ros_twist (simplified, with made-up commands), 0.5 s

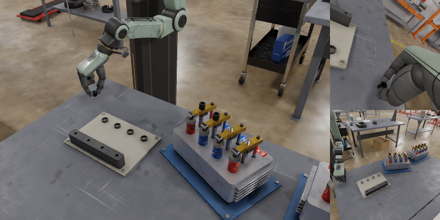R 208 -448 45, 0 -4 -100, 2 -100 4, 3, tips 19 40 148, 22 71 150, 8 53 80, -13 49 72. Base. Camera 1205 -687 703, -69 39 -61, 50 87 -1

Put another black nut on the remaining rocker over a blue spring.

twist: {linear: {x: 0.196, y: 0.072, z: 0.083}, angular: {x: 0.00, y: -0.01, z: 0.56}}
gripper: {position: 0.000}
thumb: {thumb_x: 0.000, thumb_y: 0.000, thumb_z: 0.000}
index: {index_x: 0.000, index_y: 0.000, index_z: 0.000}
middle: {middle_x: 0.000, middle_y: 0.001, middle_z: -0.006}
ring: {ring_x: 0.000, ring_y: 0.003, ring_z: -0.007}
cmd_vel: {linear: {x: 0.000, y: 0.000}, angular: {z: 0.000}}
